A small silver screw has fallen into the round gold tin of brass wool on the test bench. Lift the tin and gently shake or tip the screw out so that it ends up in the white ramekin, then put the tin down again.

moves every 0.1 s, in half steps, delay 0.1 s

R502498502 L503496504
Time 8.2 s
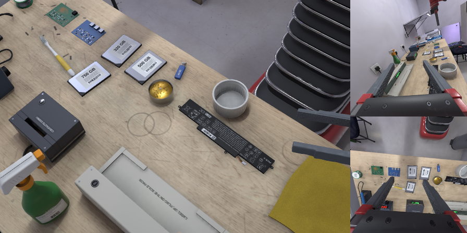C558 R448650454500600500575500434080e482583490 L541656340404507528529530591080e627629361

L487502510490500502500
L467510521473502506500
L441522536453502510500
L420530547433502513500
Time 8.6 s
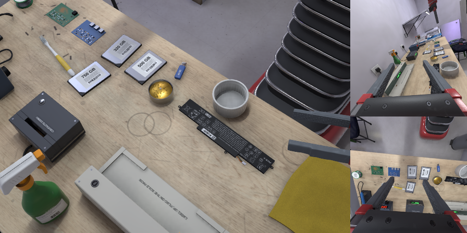C558 R448650454500600500575500434080e482583490 L538657341404508528529537588080e626630361

L407534553421500513500
L404534558417500511500
L406536558414500510500
L410538559414500508500
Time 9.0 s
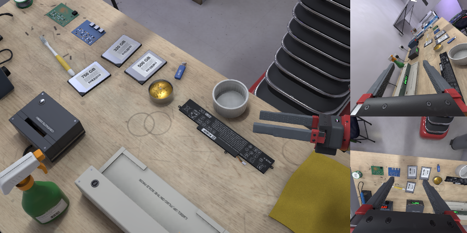C558 R448650454500600500575500434080e482583490 L524664350405514526528571565080e617642372

L411542565412502504500
L412546571407504501500
L413548579402506495500
L414552585399510492500
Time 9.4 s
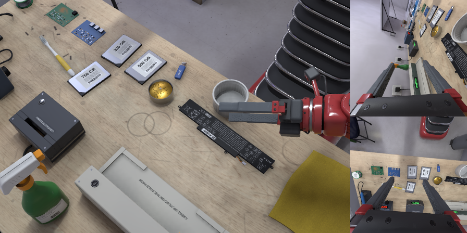C558 R448650454500600500575500434080e482583490 L508671361405525518528595517080e600655391

L417552590398512486500
L421552590398514480500
L430554592399516474500
L434552594400520469500e440520609
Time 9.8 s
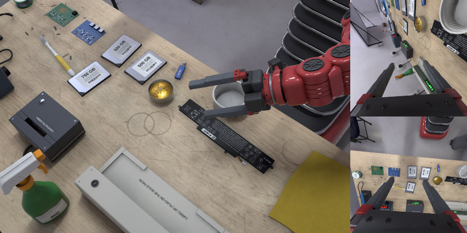C558 R448651454500600500575500434080e482583490 L497679373408539509535589470080e590659405

L441552599403522465500
L445550598404526459500
L451548599410528454500
L459544596413530451500
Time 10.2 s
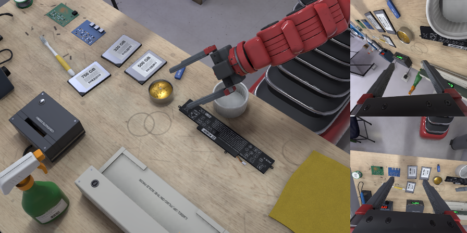C558 R448651454500600500575500434080e482583490 L487688388419558495542553427080e581661422

L468538588426528453500
L475530575438524457500
L484518553456516468500
L493508530
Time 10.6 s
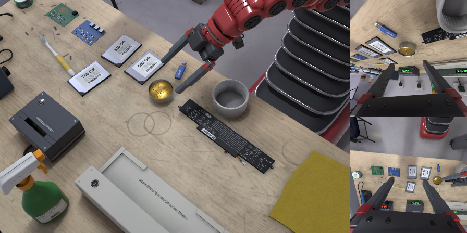C558 R448651454500600500575500434080e482583490 L481695402434572479536506407080e570660436

L498502514489504492500
hold
hold
hold
